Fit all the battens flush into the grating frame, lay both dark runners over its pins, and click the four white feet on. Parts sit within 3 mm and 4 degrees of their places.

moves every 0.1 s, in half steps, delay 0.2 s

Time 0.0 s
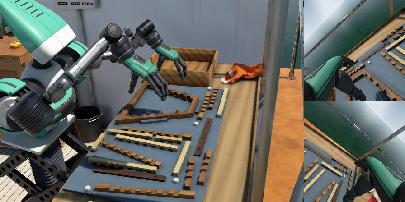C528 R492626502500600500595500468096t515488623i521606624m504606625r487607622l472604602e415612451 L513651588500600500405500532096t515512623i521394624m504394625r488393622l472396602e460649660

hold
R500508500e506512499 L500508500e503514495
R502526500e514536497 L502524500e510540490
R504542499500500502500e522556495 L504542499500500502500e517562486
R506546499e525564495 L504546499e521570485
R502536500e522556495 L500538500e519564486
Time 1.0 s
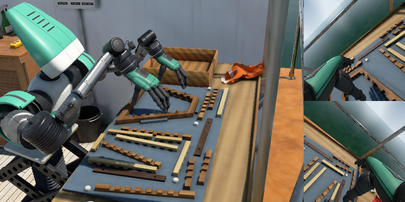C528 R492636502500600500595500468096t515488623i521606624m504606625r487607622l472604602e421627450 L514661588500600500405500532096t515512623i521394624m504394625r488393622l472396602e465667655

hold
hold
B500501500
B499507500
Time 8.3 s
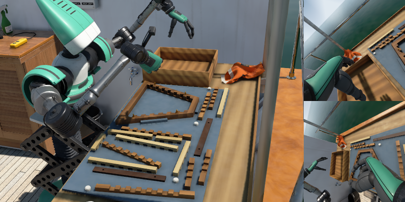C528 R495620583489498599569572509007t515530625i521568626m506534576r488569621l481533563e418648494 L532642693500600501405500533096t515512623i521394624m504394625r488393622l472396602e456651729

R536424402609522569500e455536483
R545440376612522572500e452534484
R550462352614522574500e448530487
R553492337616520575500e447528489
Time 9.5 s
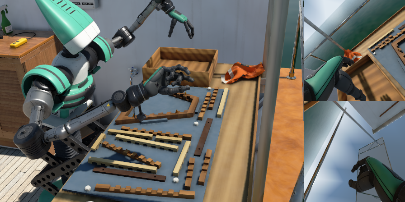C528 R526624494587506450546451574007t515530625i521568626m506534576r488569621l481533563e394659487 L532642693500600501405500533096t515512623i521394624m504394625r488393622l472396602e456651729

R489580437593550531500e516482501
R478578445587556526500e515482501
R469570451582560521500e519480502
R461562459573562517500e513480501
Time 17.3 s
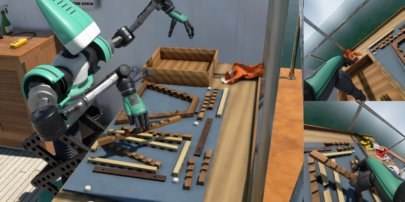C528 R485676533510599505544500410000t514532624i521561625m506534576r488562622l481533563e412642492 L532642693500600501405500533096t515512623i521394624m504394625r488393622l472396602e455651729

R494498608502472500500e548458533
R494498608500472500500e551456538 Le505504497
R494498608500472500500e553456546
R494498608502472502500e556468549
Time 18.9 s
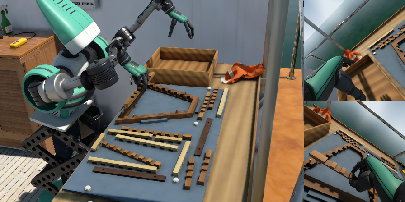C528 R480678623504599510595500467000t514532624i521561625m506534576r488562622l481533563e451624540 L532642693500600501405500533096t515512623i521394624m504394625r488393622l472396602e456651729

R500540498
R500536500500500500500
R500522500
hold
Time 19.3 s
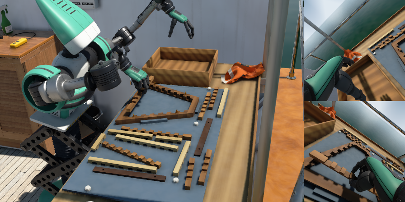C528 R480686624504599510595500469000t515532624i521561625m506534576r488562622l481533563e453628542 L532642693500600501405500533096t515512623i521394624m504394625r488393622l472396602e456651729

hold
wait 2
R498506500498498500500
R498514500
R498518500496496501500
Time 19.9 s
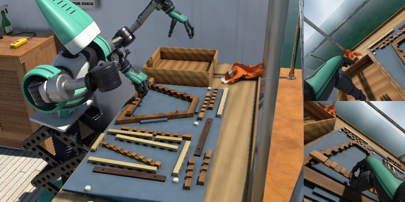C528 R480687624504599510595500469000t515532624i521561625m506534576r488562622l481533563e453629542 L532642693500600501405500533096t515512623i521394624m504394625r488393622l472396602e456651729

R500516500496496501500
R500514502
R498510502
R498504498
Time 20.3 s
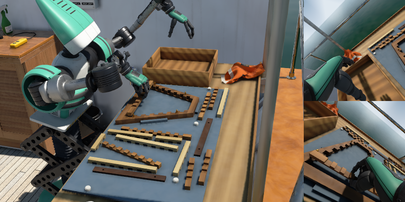C528 R480691624503600507596499471000t515532624i521561625m506534576r488562622l481533563e454630543 L532642693500600501405500533096t515512623i521394624m504394625r488393622l472396602e456651729

hold
R500500498
R502500498
R502502500
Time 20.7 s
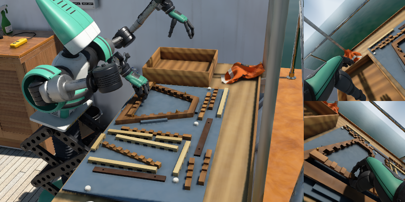C528 R479692624503600508596499471000t515532624i521561625m506534576r488562622l481533563e454631543 L532642693500600501405500533096t515512623i521394624m504394625r488393622l472396602e456651729

R500502502
hold
R498502500
hold
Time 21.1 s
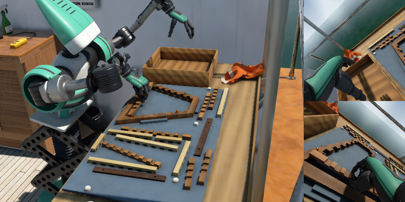C528 R480693624503600508596500471000t515532624i521561625m506534576r488562622l481533563e454631543 L532642693500600501405500533096t515512623i521394624m504394625r488393622l472396602e456651729

hold
hold
R500502500
R500504500e499494504
R500506500
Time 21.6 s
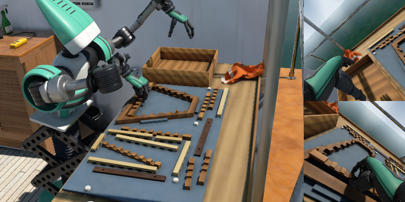C528 R479693624503600508596499471000t515532624i521561625m506534576r488562622l481533563e454631543 L532642693500600501405500533096t515512623i521394624m504394625r488393622l472396602e456651729

R500506498
hold
hold
R498500500
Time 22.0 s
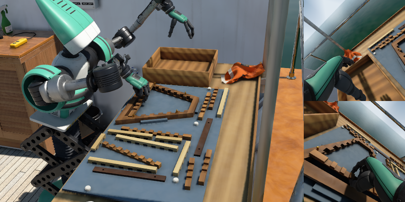C528 R479695624503600508596499471000t515532624i521561625m506534576r488562622l481533563e454631543 L532642693500600501405500533096t515512623i521394624m504394625r488393622l472396602e456651729

hold
Rt500496500i500507500r500507500
R500498500t501494500i500511499r500513500
Rt501492500r500512499
Rt500498500r500503500
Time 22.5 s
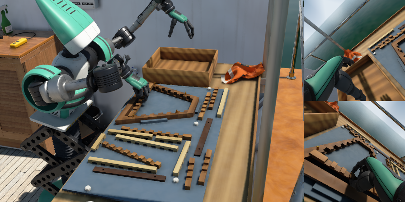C528 R479695624503600508596499471003t515531624i521565625m506534576r488566622l481533563e454631543 L532642693500600501405500533096t515512623i521394624m504394625r488393622l472396602e456651729

Ri500499501r500496500
Rt499501501i500497501
Rt499503501r500497500
Rt499503501i500498500
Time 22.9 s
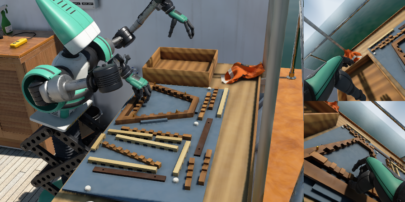C528 R479695624503600508596500471009t515529624i521571625m506534576r488571622l481533563e454631543 L532642693500600501405500533096t515512623i521394624m504394625r488393622l472396602e456651729

Rt500502500
Rt501500500
hold
hold
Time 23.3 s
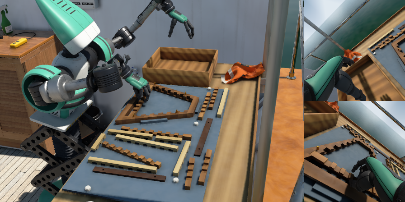C528 R479695624503600508596500471005t515531625i521568625m506534576r488569622l481533563e454631543 L532642693500600501405500533096t515512623i521394624m504394625r488393622l472396602e456651729

R500486500
R502470498
R504458483500494498500
R509458463500484500500
R516474439500474502500
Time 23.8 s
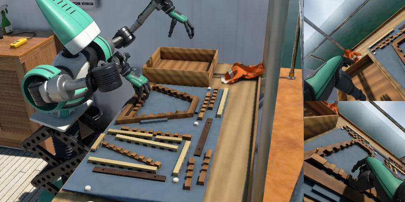C528 R480689623503600507596499473006t515531625i521568625m506534576r488569622l481533563e453629541 L532642693500600501405500533096t515512623i521394624m504394625r488393622l472396602e456651729

R522490422500468502500
R524500413500464500500e444518389
R524500413502464500500e433518396
R520500414502464502500
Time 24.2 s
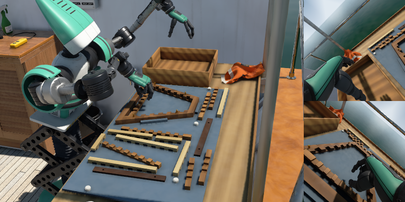C528 R484686608501600508600499495006t515531625i521568625m506534576r488569622l481533563e444630520 L532642693500600501405500533096t515512623i521394624m504394625r488393622l472396602e456651729

R514500411500464502500
R507502407500464502500
R500500404500464502500
R491500400500464500500
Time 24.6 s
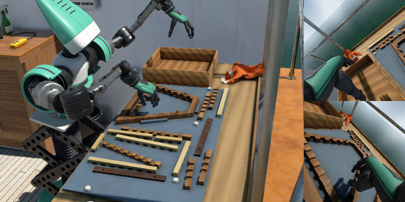C528 R488686588498600509598500522006t515531625i521568625m506534576r488569622l481533563e427636501 L532642693500600500405500533096t515512623i521394624m504394625r488393622l472396602e456651729

R485500399500464500500e404518453
R479500400500466500500
R475500401500468502500
R469500402500468502500
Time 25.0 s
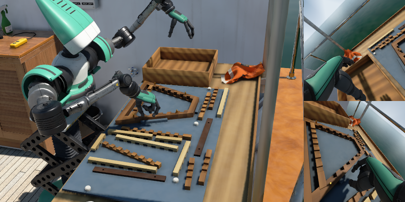C528 R485686567496600509589499546006t515531625i521568625m506534576r488569622l481533563e406641490 L532642693500600501405500533096t515512623i521394624m504394625r488393622l472396602e456651729

R465500403498468502500
R461500404498470502500
R459500404500470502500
R460500406500470502500
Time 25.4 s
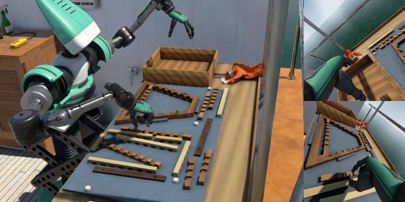C528 R478686546494599508577500564006t515531625i521568625m506534576r488569622l481533563e389646486 L532642693500600501405500533096t515512623i521394624m504394625r488393622l472396602e456651729

R462500408498470502500
R465506413498474502500
R470512427500478502500
R480524453500484502500
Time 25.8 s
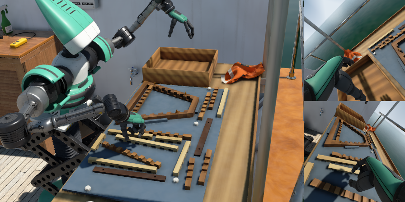C528 R470686526492599507562500579006t515531625i521568625m506534576r488569622l481533563e379648486 L532642693500600501405500533096t515512623i521394624m504394625r488393622l472396602e456651729

R491528479498492500500
R497520495
hold
hold
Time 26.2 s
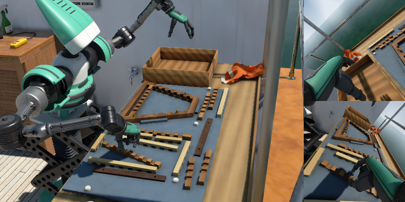C528 R467691519491599506556500583006t515531625i521568625m506534576r488569622l481533563e377648487 L532642693500600501405500533096t515512623i521394624m504394625r488393622l472396602e456651729

R500500500
hold
R506506501500496500500
R511512502502494500500
R508516500
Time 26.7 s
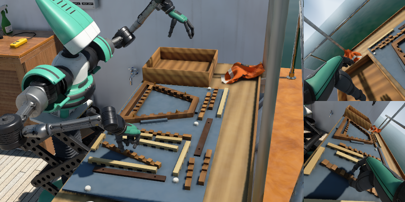C528 R468692519491599506555500583006t515531625i521568625m506534576r488569622l481533563e378649487 L532642693500600501405500533096t515512623i521394624m504394625r488393622l472396602e456651729

R502518500
R500518500
R498518500
hold
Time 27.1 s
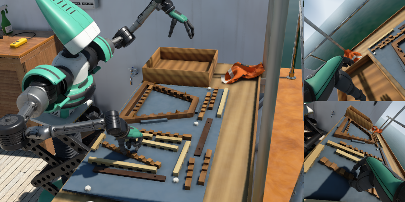C528 R469696519491599506554499584006t515531625i521568625m506534576r488569622l481533563e379649486 L532642693500600501405500533096t515512623i521394624m504394625r488393622l472396602e456651729

R500504500
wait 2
Rt500502499i500493500r500493500
Rr500492500
Ri500494500
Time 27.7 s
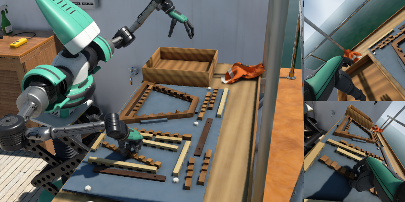C528 R469697519491599506554499584005t515531625i521568625m506534576r488569622l481533563e379650486 L532642693500600501405500533096t515512623i521394624m504394625r488393622l472396602e456651729

Ri500496500
Rt499503500i500495499
Rt499504500i500494498
Rt499506500i499494498
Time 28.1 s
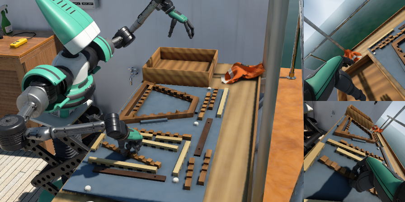C528 R469697519491599506554499584002t515531624i521562626m506534576r488562622l481533563e379650486 L532642693500600501405500533096t515512623i521394624m504394625r488393622l472396602e456651729

Rt500507499i499494498
Rt500509498
hold
hold
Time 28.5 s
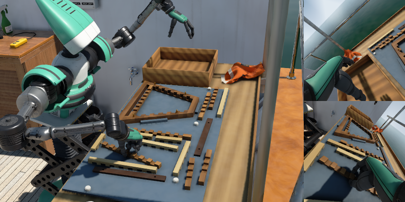C528 R469697519491599506554499584001t514531625i521560625m506534576r488561622l481533563e379649486 L532642693500600501405500533096t515512623i521394624m504394625r488393622l472396602e456651729

R500482500
R500464500
R500452502
R502452510500504500500
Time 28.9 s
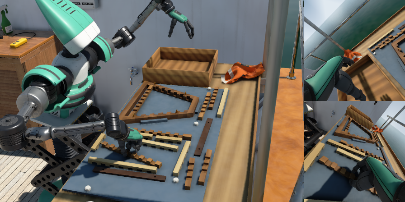C528 R469695519491599506554499584001t514532625i521561625m506534576r488562622l481533563e379649486 L532642693500600501405500533096t515512623i521394624m504394625r488393622l472396602e456651729

R512460538500514500500
R521472569500526500500e510486498
R526484591500532500500
R530494600500536500500
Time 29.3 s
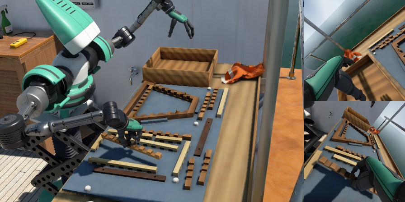C528 R470686525491599507560499580001t514532625i521561625m506534576r488562622l481533563e381647486 L532642693500600501405500533096t515512623i521394624m504394625r488393622l472396602e456651729

R530500604500538500500
R530500604500540500500
R530498604500540500500e567480506
R528498604500540498500e579472514
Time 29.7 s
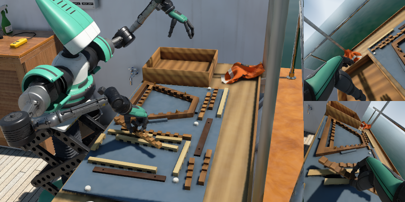C528 R476685546493599509579501561001t514532625i521561625m506534576r488562622l481533563e390645486 L532642693500600501405500533096t515512623i521394624m504394625r488393622l472396602e456651729

R530498604500540498500
R530498604502540500500
R530500604502540500500
R530498604500540500500e615468561
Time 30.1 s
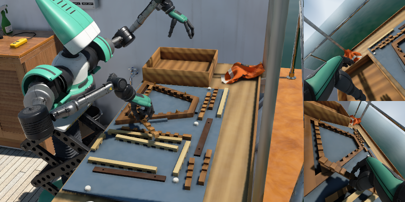C528 R483685569495599510593501536001t514532625i521561625m506534576r488562622l481533563e409639491 L532642693500600501405500533096t515512623i521394624m504394625r488393622l472396602e456651729

R530498604500540500500e615466578
R530498604500538498500e608466592
R530498604500538498500e600474605
R528498604500540500500e587476612
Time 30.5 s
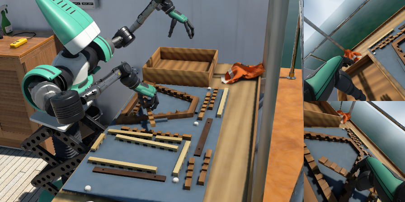C528 R489685591497599511600502508001t514532625i521561625m506534576r488562622l481533563e434633507 L532642693500600501405500533096t515512623i521394624m504394625r488393622l472396602e456651729

R527498598502536500500e572482616
R523502587502532500500e553488605
R514518556500522500500e534502571
R508526527500510498500
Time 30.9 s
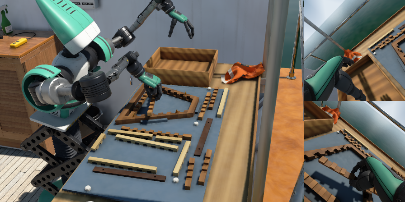C528 R495685613500599512598502481001t514532625i521561625m506534576r488562622l481533563e450629531 L532642693500600501405500533096t515512623i521394624m504394625r488393622l472396602e456651729

R502520508
hold
hold
hold
